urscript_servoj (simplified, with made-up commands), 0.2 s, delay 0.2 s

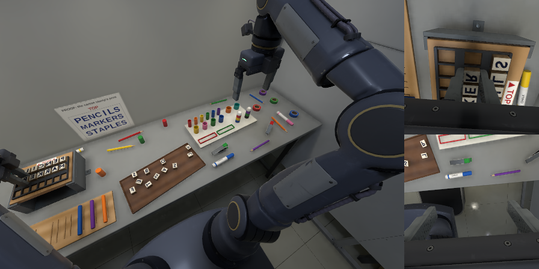R joints 27 -3 23 73 -19 107 -11, 336 -364 377, 0 0 -100, 0 -100 0, 110. L joints 4 44 -35 56 6 75 61, 559 449 109, 0 0 -100, 100 1 0, 23. Torso joints 437. Base. Camera 41 -36 647, 58 -30 -76, -46 -89 0
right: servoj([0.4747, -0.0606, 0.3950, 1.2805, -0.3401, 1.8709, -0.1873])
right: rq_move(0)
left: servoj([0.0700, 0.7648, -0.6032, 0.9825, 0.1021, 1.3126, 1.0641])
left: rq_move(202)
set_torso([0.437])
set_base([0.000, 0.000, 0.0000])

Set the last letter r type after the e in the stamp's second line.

right: servoj([0.4752, -0.0622, 0.3942, 1.2814, -0.3392, 1.8708, -0.1882])
left: servoj([0.0687, 0.7640, -0.6037, 0.9871, 0.1016, 1.3098, 1.0644])
left: rq_move(167)
